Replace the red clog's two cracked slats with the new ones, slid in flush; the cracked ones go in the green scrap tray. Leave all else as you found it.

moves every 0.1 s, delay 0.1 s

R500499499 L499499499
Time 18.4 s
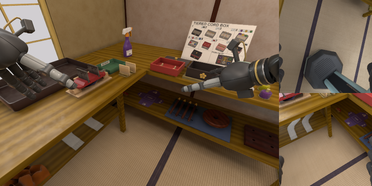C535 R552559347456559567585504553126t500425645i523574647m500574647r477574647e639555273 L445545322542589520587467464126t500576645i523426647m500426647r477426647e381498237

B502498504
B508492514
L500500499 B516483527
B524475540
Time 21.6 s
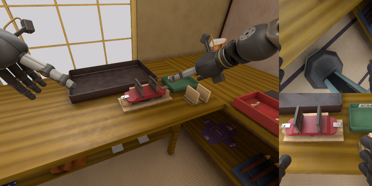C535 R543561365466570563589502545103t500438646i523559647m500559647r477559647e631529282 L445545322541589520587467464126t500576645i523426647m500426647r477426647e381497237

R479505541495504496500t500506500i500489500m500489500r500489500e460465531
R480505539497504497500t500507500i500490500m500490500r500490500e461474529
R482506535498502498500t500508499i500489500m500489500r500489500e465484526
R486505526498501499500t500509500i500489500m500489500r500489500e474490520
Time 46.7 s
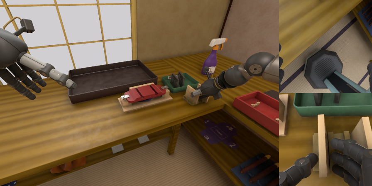C535 R573604392475578557592501540017t500480645i523516646m500515647r477516646e631541288 L445545321541589520587467464126t500576645i523426647m500426647r477426647e381497237

Rt500504500i500495500m500495500r500495500
Rt500504500i500495500m500495500r500495500
Rt500504500i500495500m500494500r500495500
Rt500504500i500495500m500494500r500495500
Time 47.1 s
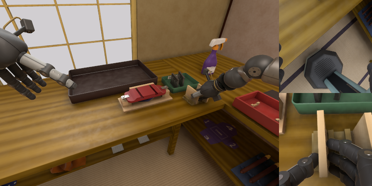C535 R573606392475578557592501540008t500484645i523510647m500510647r477510647e631542288 L445545321541589520587467464126t500576645i523426647m500426647r477426647e381497237

Rt500499500i500495500m500499499r500495500
Rt500505498i500498499m500497498r500498499
Rt500514494i500495497m500493496r500494497
Rt500523489i500491495m500489495r500491495
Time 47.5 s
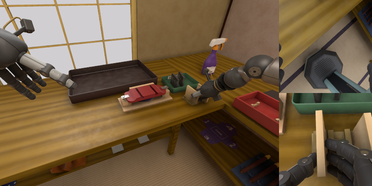C535 R573606392475578557592501540006t500484645i523508647m500508647r477508647e631542288 L445545321541589520587467464126t500576645i523426647m500426647r477426647e381497237

R499497499t500523489i500489495m500488495r500490495
R499492498t500522489r500489495
R500484496i500488495
R500475491
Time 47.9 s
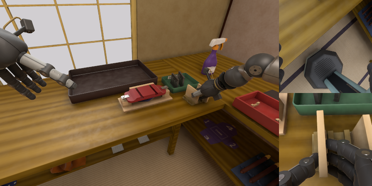C535 R573604392475578557592501540004t500486644i523508646m500508646r477508646e631541288 L445545321541589520587467464126t500576645i523426647m500426647r477426647e381497237

R497470485e502498495
R482475480500501499500e499495500
R466484478500502498500e493486508
R456492479501502498500
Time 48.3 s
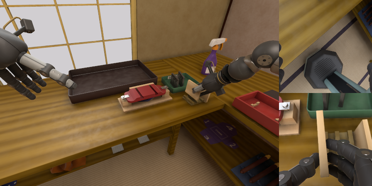C535 R568593385476578558592500539004t500486644i523508647m500508646r477508646e632540286 L445545321541589520587467464126t500576645i523426647m500426647r477426647e381497237

R453496479501502498500
R451497478501502498500
R453497479501502498500
R451497478e467469524
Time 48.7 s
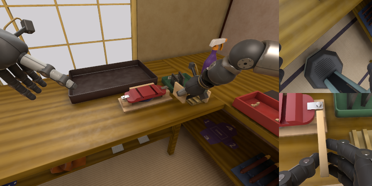C535 R548592376481578560593496535004t500486644i523508647m500508646r477508646e626530292 L445546321541589520587467464126t500576645i523426647m500426647r477426647e381498237

R452497479501501499500e463471524
R453498480501502499500e456469524
R454498482501502499500e452471523
R457500486500501499500e454477520
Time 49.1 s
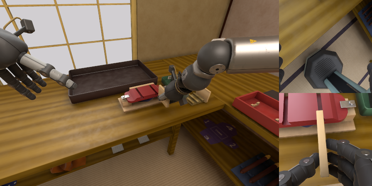C535 R528591368484577561594493533004t500486644i523508647m500508646r477508646e610515302 L445545321541589520587467464126t500576645i523426647m500426647r477426647e381497237

R463501492e459484517
R473501496
R481500498
R491500499
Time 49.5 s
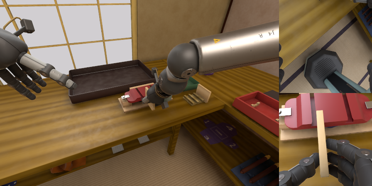C535 R514592365485578561594492532004t500486644i523508647m500508646r477508646e592507310 L445546321542589520587467464126t500576645i523426647m500426647r477426647e382497237

hold
hold
hold
hold
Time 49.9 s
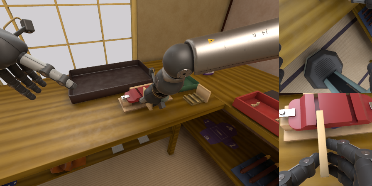C535 R512592365485578561594493532004t500486644i523508647m500508646r477508646e589507310 L445545321542589520587467464126t500576645i523426647m500426647r477426647e381497237

hold
R501499499
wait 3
R499501503500499501500
R498502506499497502500
R497502507499497502500
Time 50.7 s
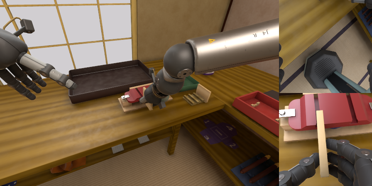C535 R512592366484578561594493533004t500486644i523508647m500508646r477508646e590507311 L445545321542589520587467464126t500576645i523426647m500426647r477426647e381498237

R497501507
R497501506500499501500
R497501505
R497501507
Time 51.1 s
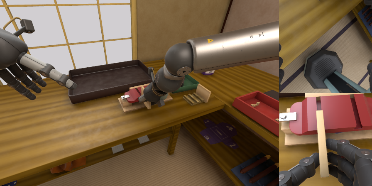C535 R510593369481578559593496536004t500486644i523508647m500508646r477508646e591509311 L445545321542589520587467464126t500576645i523426647m500426647r477426647e381498237

R497502507i500487494
R498502504
hold
R500501500
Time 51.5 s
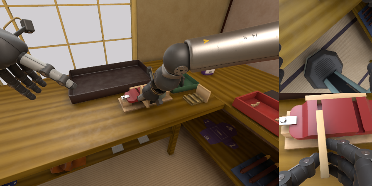C535 R509594372480578559593496536004t500486644i523508646m500508646r477508647e590510313 L445545321542589520587467464126t500576645i523426647m500426647r477426647e381498237

hold
R500501501
R497500506
R494499512e492504507
R492499517e490505508
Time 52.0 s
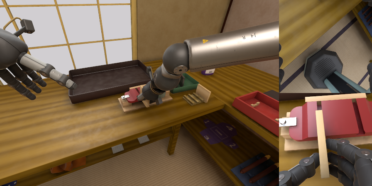C535 R509594373480578560593496536004t500486644i523508646m500508646r477508647e589510313 L445545321542589520587467464126t500576645i523426647m500426647r477426647e381498237

R491500520e487504508
R491500521e486504508
R491500520e486504508
R492500519500500500500e487504508
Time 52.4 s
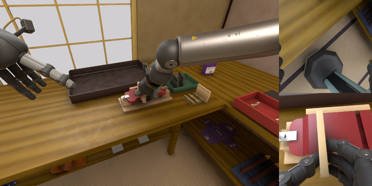C535 R505594381481578559593496536004t500486644i523508646m500508646r477508647e585511316 L445545321542589520587467464126t500576645i523426647m500426647r477426647e381497237

R493501516e488504507
R495502512e492507507
R497502508e495508506
R498503504e497506504
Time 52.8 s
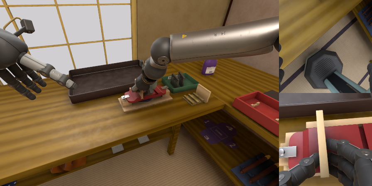C535 R502594388481578559593496536004t500486644i523508646m500508646r477508647e581513319 L445545321542589520587467464126t500576645i523426647m500426647r477426647e381498237

Re497504503
hold
hold
R500501501t500511495i500493497m500494498r500494497
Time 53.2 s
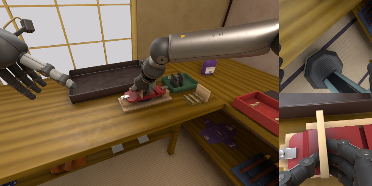C535 R502594389481578559593496536004t500486644i523508646m500508646r477508646e580514320 L445545322542589520587467464126t500576645i523426647m500426647r477426647e381497238

R501500500t500499500i500499500m500499500r500499500
R501499499i500501500m500501500r500501500
R501498498
R502492494t500500499i500501500m500501500r500501500
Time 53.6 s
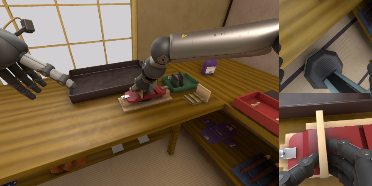C535 R502594389481578559593496536007t500484644i523509647m500509647r477509647e581513319 L445545322542589520587467464126t500576645i523426647m500426647r477426647e381497237

R504484489t500499500i500501500m500501500r500501500
R507474484t500496500i500505500m500505500r500505500
R511468481t500490501i500511500m500511500r500511500e514489487
R522473484t500488501i500513500m500514500r500514500
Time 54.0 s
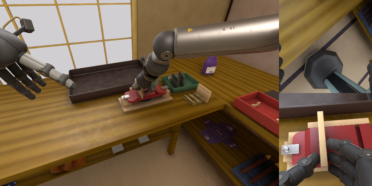C535 R504587384481578559593496536010t500483644i523511647m500511647r477511647e584510315 L445545321542589520587467464126t500576645i523426647m500426647r477426647e381497237

R534481490t500490501i500512500m500512500r500512500
R544493498499500501500t500494500
R549501504500499501500t500498500e543519485
R551505506t500501500e542525485
